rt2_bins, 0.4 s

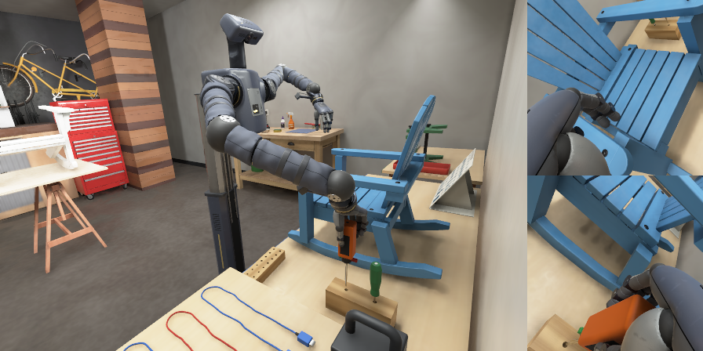R 532 -375 254, 0 0 -100, 19 98 0, 37, tips 15 19 124, 21 71 126, 4 71 125, -13 71 121, -28 66 109. L 351 275 474, 0 0 -100, -67 74 0, 73, tips 15 -3 125, 23 -90 126, 6 -91 125, -10 -40 66, -22 -40 59. Base. Camera 593 -1062 664, -38 87 -30, 92 38 -7

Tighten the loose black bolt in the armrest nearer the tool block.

0 106 159 188 128 128 144 197 128 131 126 128 126 127 128 127 128 128 128 128 128 128 128 128 128 128 128 128 128 62 128 128 128 128 128 128 128 128 128 128 128 128 128 128 128 128 128 128
